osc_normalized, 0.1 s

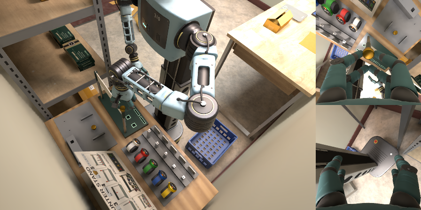R 63 -168 762, 6 61 -79, 63 -64 -45, 112, tips 19 -66 131, 19 66 131, -19 66 131, -19 -66 131. L 357 158 1130, 0 0 -100, 62 -78 0, 19, tips 19 18 130, 19 -18 131, -19 -5 127, -19 7 127. Base. Camera 555 580 1880, -36 -39 -85, -82 57 9

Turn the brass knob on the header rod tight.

[0.000, 0.000, 0.000, 0.000, 0.000, 0.000, -1.00, 0.000, 0.000, 0.000, 0.000, 0.000, 0.000, 0.000, 0.000, 0.000, 0.000, 0.000, 0.000, 0.018, -0.011, 0.000, 0.000, 0.000, 0.272, 0.65, 0.000, 0.026, 0.004, 0.000, -0.038, 0.010, 0.000, -0.016, 0.004, 0.000, 0.016, 0.004, 0.000, 0.000, 0.000]
